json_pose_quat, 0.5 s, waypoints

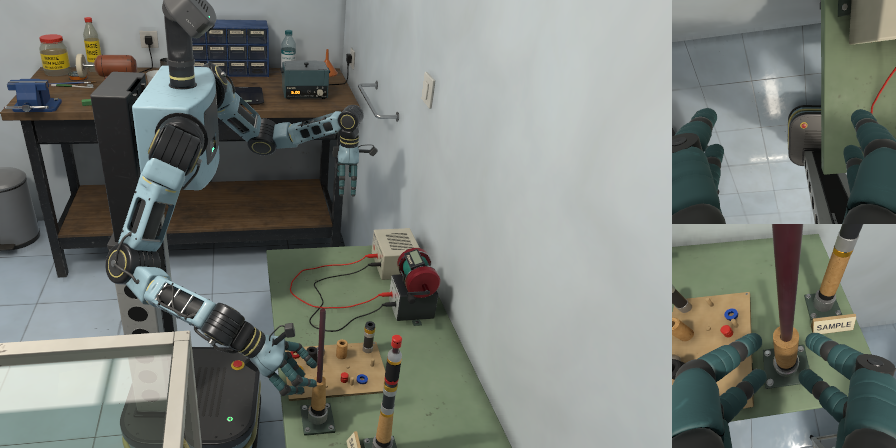R 371 -541 870, 76 0 -65, -1 -100 -1, 37, tips 19 -26 131, 19 26 131, -19 21 129, -19 -25 130. L 497 254 930, 0 0 -100, 0 -100 0, 112, tips 19 66 131, 19 -66 131, -19 -66 131, -19 66 131. Base. Camera 357 -1455 1810, 6 85 -52, 100 -4 5
{"right": {"position": [0.371, -0.541, 0.870], "rotation": [0.001, -0.909, 0.004, -0.418], "gripper": 0.037, "thumb": [0.019, -0.026, 0.131], "index": [0.019, 0.026, 0.131], "middle": [-0.019, 0.021, 0.129], "ring": [-0.019, -0.025, 0.130]}, "left": {"position": [0.497, 0.254, 0.930], "rotation": [0.000, -1.000, 0.000, 0.001], "gripper": 0.112, "thumb": [0.019, 0.066, 0.131], "index": [0.019, -0.066, 0.131], "middle": [-0.019, -0.066, 0.131], "ring": [-0.019, 0.066, 0.131]}, "base": [0.000, 0.000, 0.000]}

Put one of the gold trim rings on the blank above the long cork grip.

{"right": {"position": [0.334, -0.492, 0.863], "rotation": [-0.043, -0.945, 0.145, -0.292], "middle": [-0.019, 0.026, 0.131], "ring": [-0.019, -0.027, 0.131]}}
